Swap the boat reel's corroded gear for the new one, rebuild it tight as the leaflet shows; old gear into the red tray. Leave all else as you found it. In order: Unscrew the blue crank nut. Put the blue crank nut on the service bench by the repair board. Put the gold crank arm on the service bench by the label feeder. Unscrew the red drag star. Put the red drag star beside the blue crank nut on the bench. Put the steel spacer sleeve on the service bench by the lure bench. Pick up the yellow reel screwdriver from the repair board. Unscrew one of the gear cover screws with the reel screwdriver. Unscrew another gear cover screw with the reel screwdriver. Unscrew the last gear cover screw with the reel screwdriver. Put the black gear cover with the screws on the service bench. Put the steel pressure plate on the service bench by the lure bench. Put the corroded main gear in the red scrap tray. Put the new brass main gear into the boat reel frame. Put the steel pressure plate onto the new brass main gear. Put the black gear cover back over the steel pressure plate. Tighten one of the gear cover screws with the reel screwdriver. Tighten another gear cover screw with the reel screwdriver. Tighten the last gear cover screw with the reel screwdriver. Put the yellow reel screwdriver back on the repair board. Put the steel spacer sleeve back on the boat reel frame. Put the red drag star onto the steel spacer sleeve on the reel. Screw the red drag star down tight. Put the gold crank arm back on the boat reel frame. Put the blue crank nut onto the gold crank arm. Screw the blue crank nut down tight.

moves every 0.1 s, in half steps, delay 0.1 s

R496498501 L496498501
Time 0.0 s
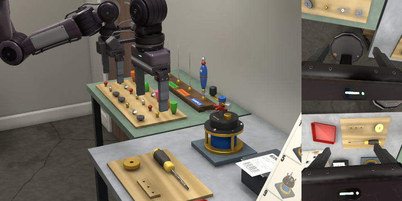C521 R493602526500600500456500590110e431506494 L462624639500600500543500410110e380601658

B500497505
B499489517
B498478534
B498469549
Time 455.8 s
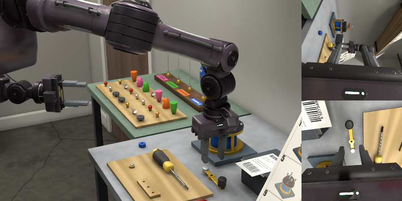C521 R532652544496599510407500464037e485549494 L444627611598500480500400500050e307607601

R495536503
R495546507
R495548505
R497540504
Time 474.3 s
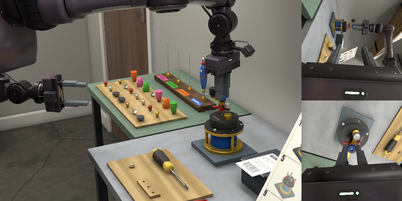C521 R544625587500600500426500433021e503537530 L444627611598500480500400500050e307606601

R496502501500614500500
R496502501500614500500
R496502501500614500500e501496506
R496502501500614500500
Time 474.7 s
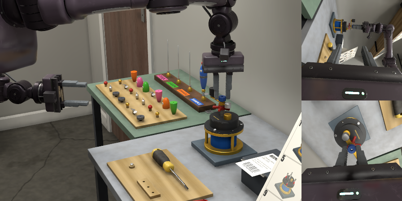C521 R544625587500600499402500522021e503537530 L444627611598500480500400500050e307606601

R496502501500614500500
R496502501500614500500e500500500
R496502501500614500500e500492502
R496502501500612500500
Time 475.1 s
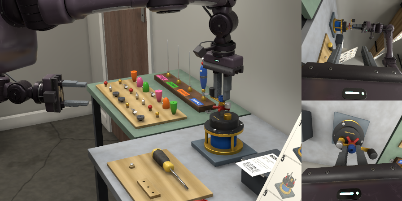C521 R544625587499600500453500588021e503537530 L444627611598500480500400500050e307606601

R498502502500612500500
R498502502500606500500
R498502502500568500500e500502500
hold
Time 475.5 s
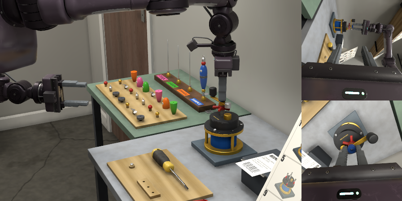C521 R544625587499600500521500598021e503539529 L444627611598500480500400500050e307606601

hold
hold
R498498500
hold
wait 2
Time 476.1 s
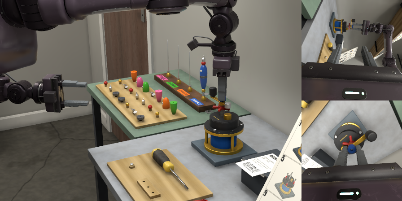C521 R544625587499600500523500597021e503538529 L444627611598500480500400500050e307606601

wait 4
R498498500500500500510
R498498500500500500509
hold
hold
R496498499500490500500
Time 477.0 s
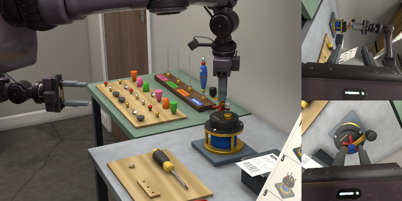C521 R544625587499600500523500597031e503538529 L444627611598500480500400500050e307606601

R496500501500448498500
R496502501500406498500
R496500499500388500500
R496498499500386500500e500488508
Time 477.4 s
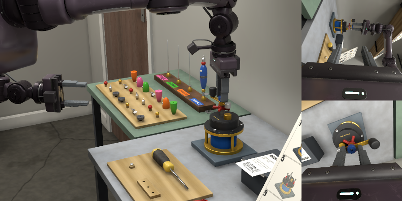C521 R544626587499600500464500593030e503538530 L444627611598500480500400500050e307606601

R496498499500386500500
R496496501500386500500
R498496500500386500500e500486510
R498498500500386498500
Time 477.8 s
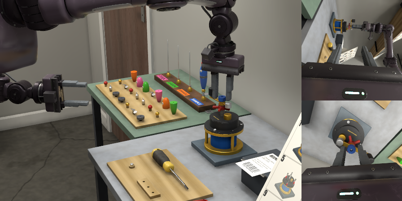C521 R544626588499600500406499533030e503535531 L444627611598500480500400500050e307606601

R496498499500386498500
R496498497498388500500e498484508
R498496500500388500500
R498496502500386500500
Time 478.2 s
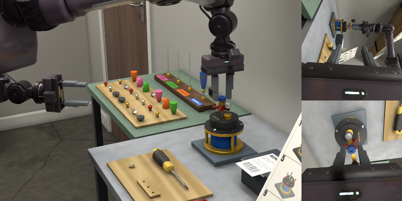C521 R544626588500600499413500450030e502532531 L444627611598500480500400500050e307606601

R496498499500386500500
R498498500500386500500
R498496500500386500500e502510500
R498496500500386500500
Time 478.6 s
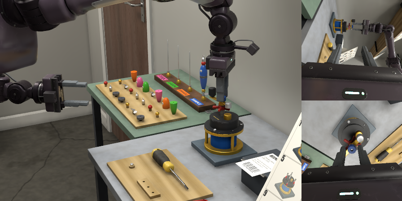C521 R544625588500600499482500402030e502532531 L444627611598500480500400500050e307606601

R496498499500386500500
R496498501500386498500e500500500
R496498501500386498500
R498498500500386500500
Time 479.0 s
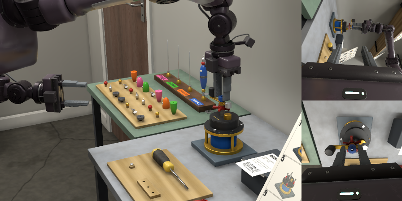C521 R544626588501600500555499416030e502532531 L444627611598500480500400500050e307606601

R498496500500386500500e502504502
R496498499500386500500
R496498497500386500500
R498496500500396500470e501500504
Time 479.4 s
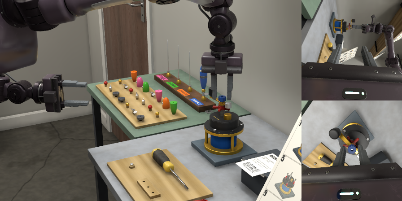C521 R544625588501600501600499498030e502531530 L444627611598500480500400500050e307606601

R498496500500438500500
R498498500
R498498502500498500500
hold
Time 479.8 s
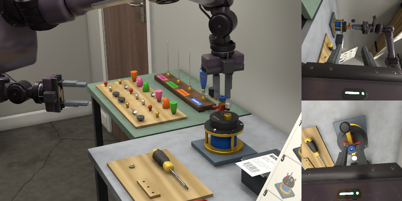C521 R544625587500600501597500526021e502532530 L444627611598500480500400500050e307606601

hold
R498498502500512500500
R498498502500554500500
R498498502500594500500
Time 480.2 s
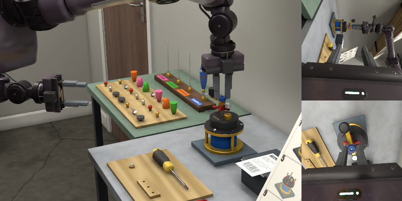C521 R544625587500600500600500508021e502533530 L444627611598500480500400500050e307606601

R498498502500610500500
R498498502502616500500
R498498502502616500500e500508498
R498498502500614500500
